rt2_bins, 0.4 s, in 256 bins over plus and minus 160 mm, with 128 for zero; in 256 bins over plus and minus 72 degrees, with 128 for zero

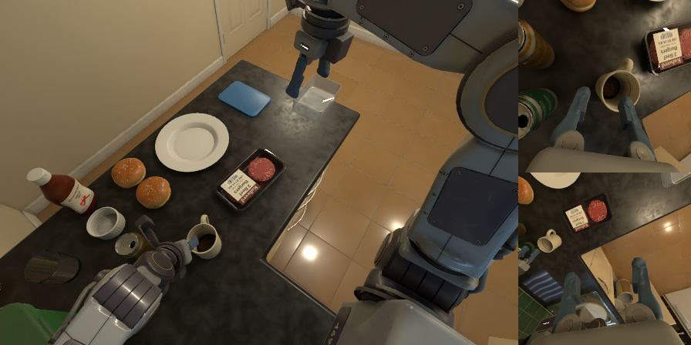R 333 -396 1331, 4 3 -100, -19 -98 -3, 72. L 416 -42 1052, 29 -35 -89, -60 -79 12, 40. Base. Camera 199 -54 1613, 29 -40 -87, -81 -58 0

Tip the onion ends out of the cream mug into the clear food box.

0 128 128 128 128 128 128 0 128 128 127 128 128 128 113 128 128 128
